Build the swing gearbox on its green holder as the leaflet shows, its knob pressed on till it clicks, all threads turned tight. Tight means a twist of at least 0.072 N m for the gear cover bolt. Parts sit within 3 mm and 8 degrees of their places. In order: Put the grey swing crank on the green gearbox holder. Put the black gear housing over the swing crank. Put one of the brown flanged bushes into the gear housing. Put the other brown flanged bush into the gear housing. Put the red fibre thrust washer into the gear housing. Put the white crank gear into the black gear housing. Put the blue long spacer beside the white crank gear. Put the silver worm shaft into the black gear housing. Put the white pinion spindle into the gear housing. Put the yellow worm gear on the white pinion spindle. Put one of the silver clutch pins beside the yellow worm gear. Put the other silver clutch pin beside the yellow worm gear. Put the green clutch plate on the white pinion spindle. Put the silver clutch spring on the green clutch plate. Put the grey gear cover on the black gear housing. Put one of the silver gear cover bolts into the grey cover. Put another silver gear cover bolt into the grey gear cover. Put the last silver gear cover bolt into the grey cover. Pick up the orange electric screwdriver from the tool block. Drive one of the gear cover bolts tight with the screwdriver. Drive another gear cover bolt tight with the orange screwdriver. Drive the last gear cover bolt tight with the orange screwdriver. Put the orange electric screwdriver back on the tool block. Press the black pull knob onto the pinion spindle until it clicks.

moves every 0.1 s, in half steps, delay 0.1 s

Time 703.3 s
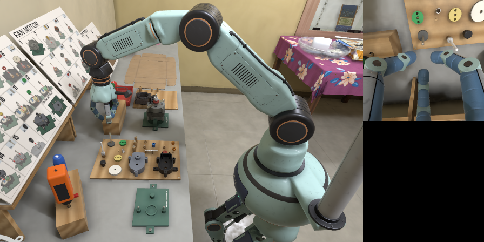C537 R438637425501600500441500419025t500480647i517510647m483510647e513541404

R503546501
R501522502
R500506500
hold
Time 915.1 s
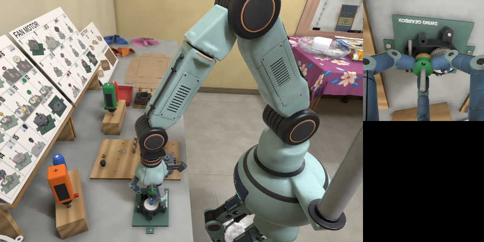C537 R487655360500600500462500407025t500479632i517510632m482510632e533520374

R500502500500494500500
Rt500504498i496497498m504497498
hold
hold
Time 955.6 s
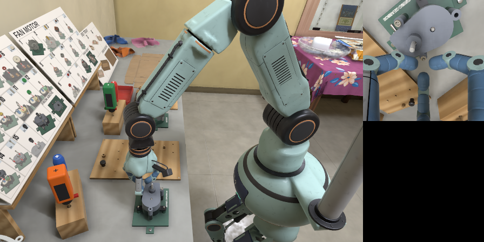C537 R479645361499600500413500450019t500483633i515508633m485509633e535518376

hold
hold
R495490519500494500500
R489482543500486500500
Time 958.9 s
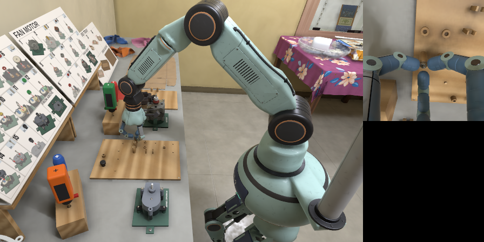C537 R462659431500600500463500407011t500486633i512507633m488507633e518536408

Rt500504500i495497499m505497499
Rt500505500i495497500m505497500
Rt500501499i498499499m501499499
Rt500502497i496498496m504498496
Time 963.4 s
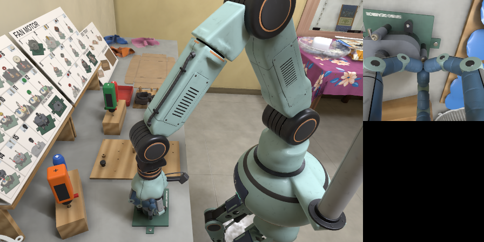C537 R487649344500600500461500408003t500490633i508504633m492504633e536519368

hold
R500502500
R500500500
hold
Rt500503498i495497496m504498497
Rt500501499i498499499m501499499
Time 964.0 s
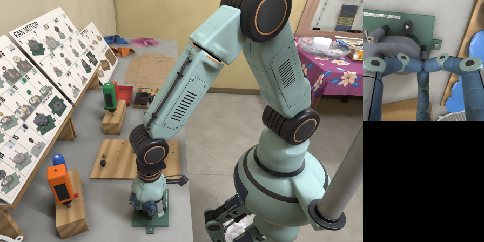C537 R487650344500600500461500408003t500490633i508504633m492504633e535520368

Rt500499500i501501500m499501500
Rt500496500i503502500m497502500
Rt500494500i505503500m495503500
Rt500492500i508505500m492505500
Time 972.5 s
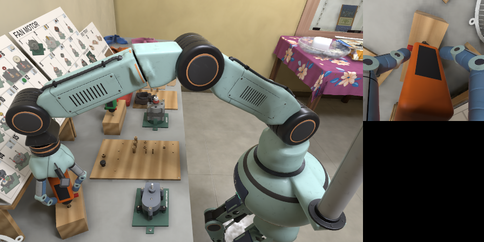C537 R429631344500600500402500480046t500471647i530518647m475515647e510547367

Rt500504499i492495498m506496498
Rt500515494i477487491m520488490
Rt500525488i465480481m532482480
R500498500t500528485i463479477m535481476
R500484500m534482477
R500464500
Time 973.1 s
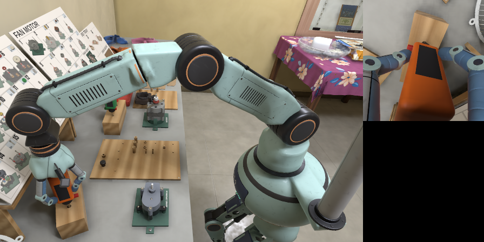C537 R429631344500600500402500480041t500474646i528516646m477513646e510547366

R500434500
R503410501
R515398506
R531404510
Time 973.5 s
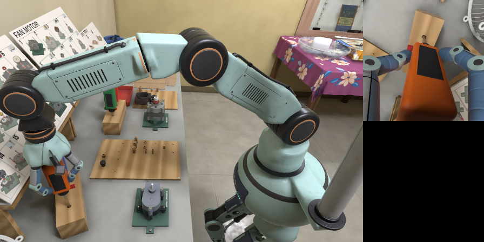C537 R430619344500600500402500480041t500474645i528517646m477513646e512543367

R562436520
R589472528
R604490534
R605496535
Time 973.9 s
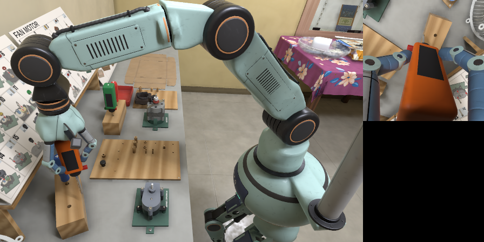C537 R445605349500600500402500480040t500474645i528517646m477513646e529523373

R605496535
R604496534
R601498533
R590504530
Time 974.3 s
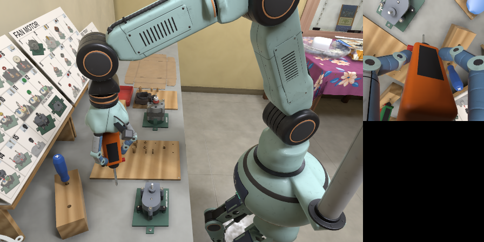C537 R468605357499600500402499480040t500474645i528517646m477513646e548510379

R559516520
R528526509t500526487i464477477m534483478
R506518503
hold
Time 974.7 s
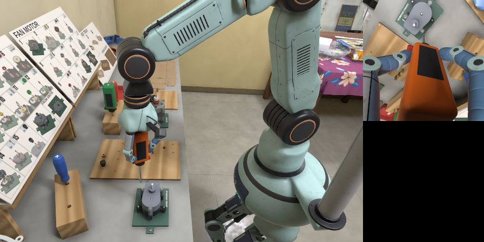C537 R479608361499600500402500480040t500474645i528517646m477513646e554508381

R500498500
hold
R500500500
R502508499
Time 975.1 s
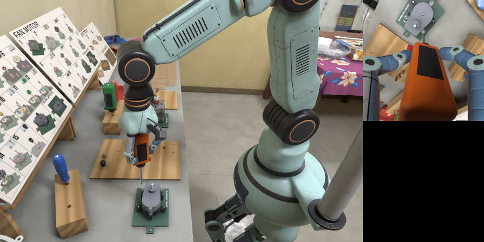C537 R479609361500600500402500480041t500474645i528516646m477513646e554508380

R504516500
R503518501498500501500
R501516502
R500512500
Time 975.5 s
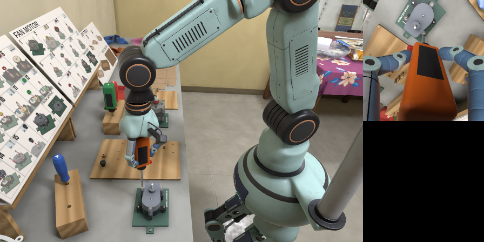C537 R480613361500600500402500480041t500474645i528516646m477513646e553508380

R500508500
R500506500
R500506500
R500508500
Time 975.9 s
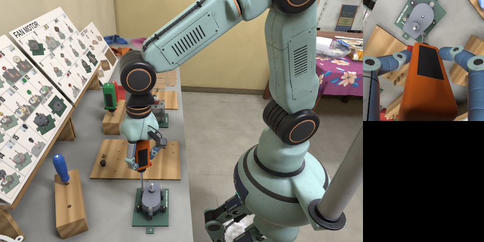C537 R480615361500600500402500480040t500474645i528516646m477513646e552509380

hold
R500508500
hold
hold
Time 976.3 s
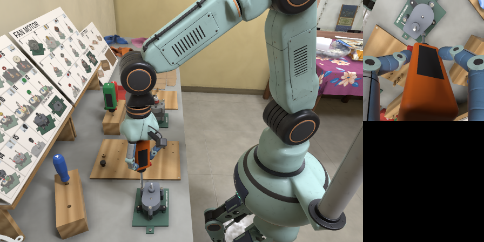C537 R479615361500600500402500480040t500474645i529516646m478513645e552509380

R502508499
Ri463479477
hold
R500508500
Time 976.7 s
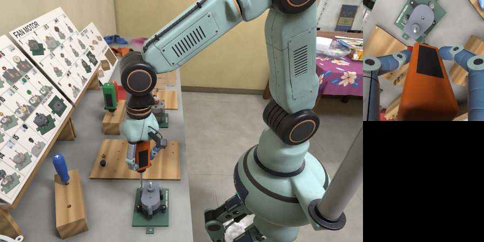C537 R480615361499600500402499480040t500474645i529516646m478513645e552509380

hold
hold
hold
hold
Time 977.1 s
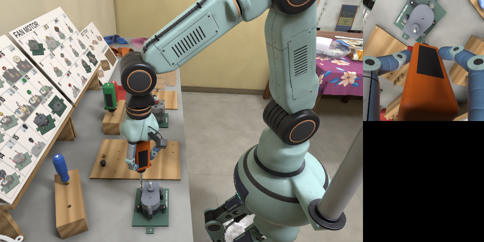C537 R479615361499600500402499480040t500474645i529516646m478513645e552509380

hold
hold
R501508502
hold
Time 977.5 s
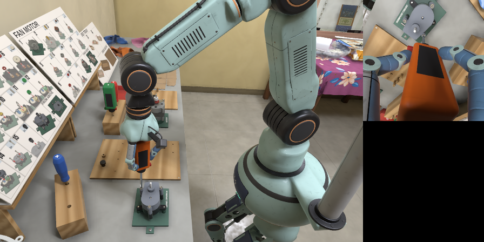C537 R479615361499600500402499480040t500474645i529516646m478513645e552509380

hold
hold
R502508499
Ri462480477m533483480
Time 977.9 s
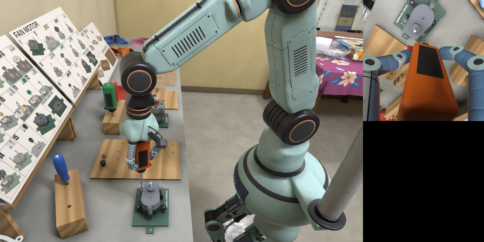C537 R479615361499600500402499480040t500474645i529516646m478513645e552509380

hold
hold
hold
hold
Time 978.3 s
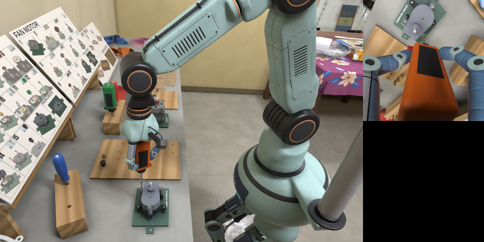C537 R480615361499600500402499480040t500474645i529516646m478514645e552509380

hold
R500508500
hold
hold
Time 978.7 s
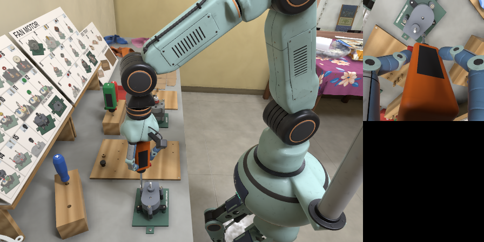C537 R479616361499600500402499480040t500474645i529516646m478514645e551509380

hold
hold
hold
R503508501
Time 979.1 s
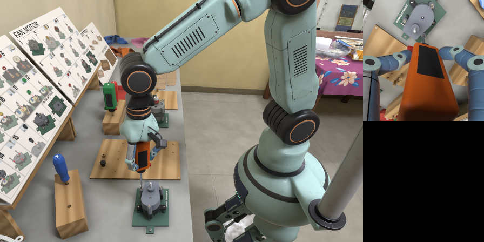C537 R479616361499600500402499480040t500474645i529516646m478514645e551509380

hold
hold
R500508500
hold
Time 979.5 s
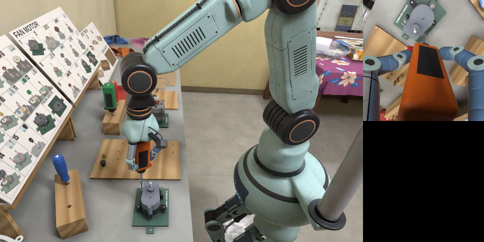C537 R480616361499600500402499480040t500474645i529516646m478514645e552509380

hold
hold
hold
R503508501t501524488i459483476m529479481
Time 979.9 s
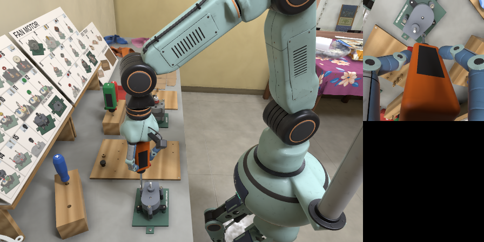C537 R479616361499600500402499479041t500475645i531515647m480516645e551509380

Rt501523489i455486475m524475482
Rt501522490i452489475m520472483
hold
Rt501521490i450491475m519470483
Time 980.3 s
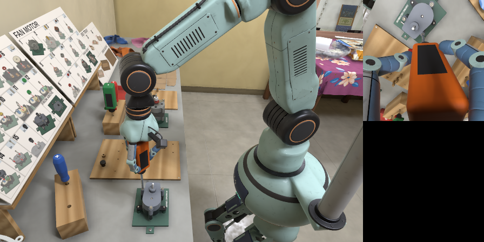C537 R479615361500600500402500478041t500477644i537511647m486520644e551509380

Rt501521490i450492475m518469483
R502504499t502521490i449492474m518468482
R502500499t502521490i449493474
Rt502522490i449494474m518467482
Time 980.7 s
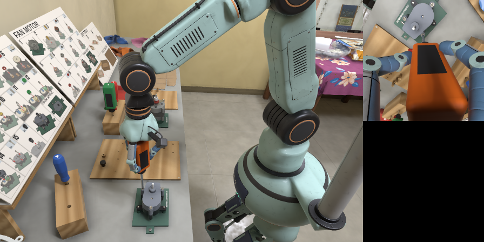C537 R479615361500600499403500477041t500477644i536512647m485519644e551509380

R503500501t502522490i448494473m518467482
Rt502522489i448495473m518467481
Rt502522490m518466481
Rt502522489m519466480
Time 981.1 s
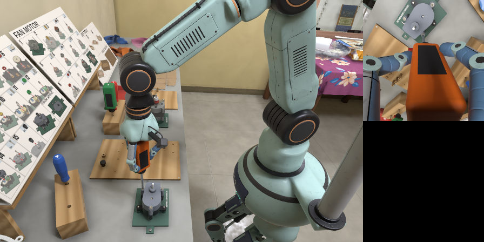C537 R480615361500600500403500477041t500477644i534515647m483518645e552509380

R501500502500498500500t502522490i449494473
R501500502500484500500t503522489
R501500502500476500500t503522489m522468479
R499500503500472500500t503523489i452491472m524470479
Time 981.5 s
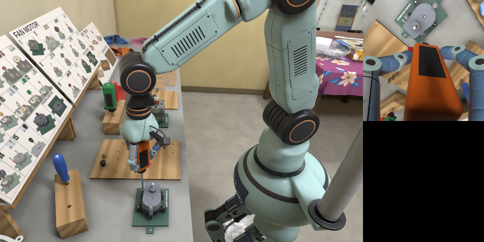C537 R480615361500600500406500467040t500476645i529518646m478515646e552509380

R498500501500470500500t503523489i454489472m527471478
R498500501498472501500t503522489i457486473m530473478
R499498503498472501500t502522489i460484474m532476478
R501498502498470501500t502522489i462482474m534479478
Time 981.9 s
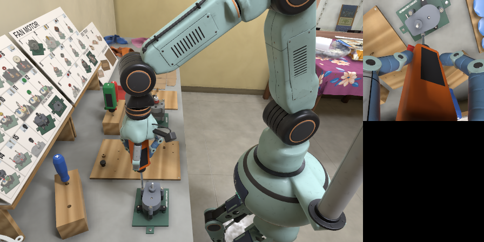C537 R480615361500600500419500441041t500476645i520523645m471508646e551509380

R500498500498480501500t502523489i465480475m537482478
Rt502523489i468478476m539485478
Rt502523489i470476476m540487478
Rt502523489i470475476m541488478
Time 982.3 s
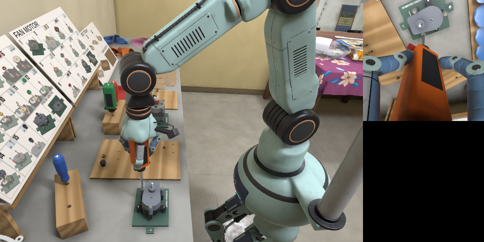C537 R480615361500600500425500434041t500475645i517524644m469506646e551509380

Rt501523489i471474476m541489478
R500498500498498501500t501523489i471473476m542490478
R500498500500490500500
R500500500500486500500t501523489i471472476m542491478
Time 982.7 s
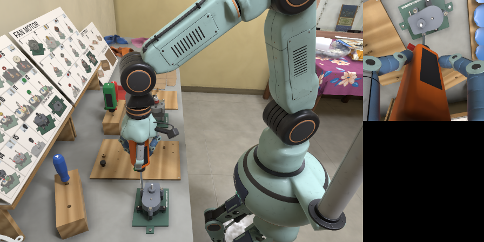C537 R480615361500600500426500433041t500475645i518523645m469506646e552509380

R499500498498490501500t501524489i473472477m543492478
Ri474472478m543493478
hold
hold
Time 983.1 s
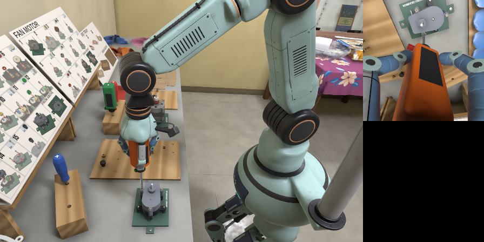C537 R479615361500600500430500428041t500475645i522521645m472509646e551509380

R502498499i470472476m541491477
R502496499499498498500
R500490500t500524488i471471477m542492477
R500484500
R500484500i471470477m542494478
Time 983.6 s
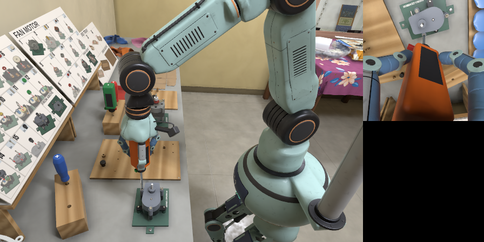C537 R479615361501600500430500428041t500474646i523520645m473510646e551509380

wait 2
R500494500i471469476m542495477
R500496500
R500500500
R500506500i472468476m542496477
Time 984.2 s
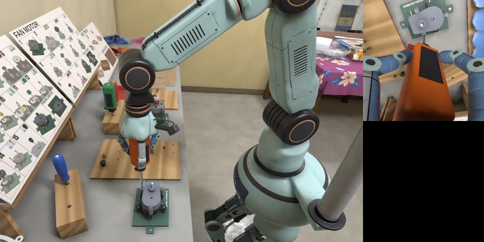C537 R479614361500600500429500429041t500474645i524519646m473510646e552509380

R502510499
R502508499
Ri472467476m543497477
hold
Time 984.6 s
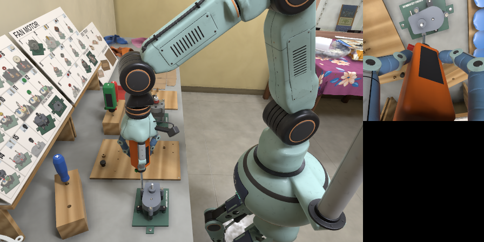C537 R479615361500600500429500429041t500475645i525519646m474511646e551509380

hold
R502500499500506500500
R499500498500516500500i458479476m528488482
R500498500498510501500i456482476m525486483
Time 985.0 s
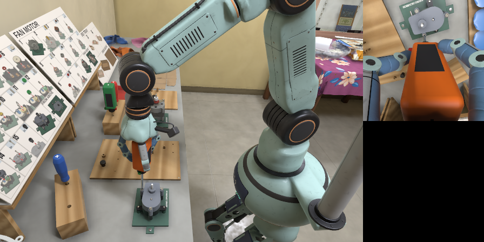C537 R480615361501600500426500432042t500476645i538509646m488520644e551509380

R500498500i454484476m523484484
Ri454485476m522482484
Rt501522489i453486476m522482484
Rm522481484
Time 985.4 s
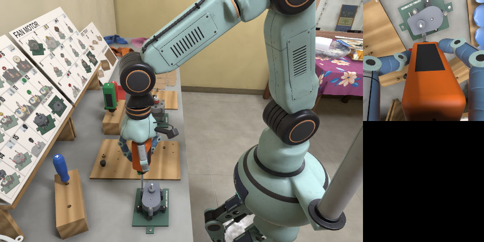C537 R480616361500600499425500434041t500476644i538510646m487519644e551509380

Rt501522489i453486475m523481483
hold
R500494500t501522490i454484475m525480482
R500486500t501522490
